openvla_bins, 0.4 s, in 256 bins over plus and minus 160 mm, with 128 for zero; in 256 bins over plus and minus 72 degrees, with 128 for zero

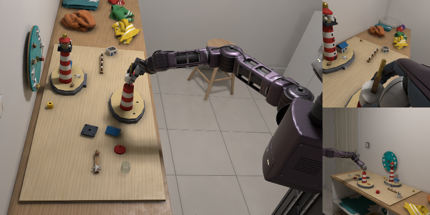R -130 -127 1406, -60 65 47, -15 -67 73, 37, tips 13 14 105, 20 63 105, 6 64 106, -9 36 47, -18 35 43. Base. Camera 1032, 17 -75 -64

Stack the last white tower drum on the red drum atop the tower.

125 141 139 128 128 128 73 128 119 130 128 133 129 128 133 129 128 128 128 128 128 128 128 128 128
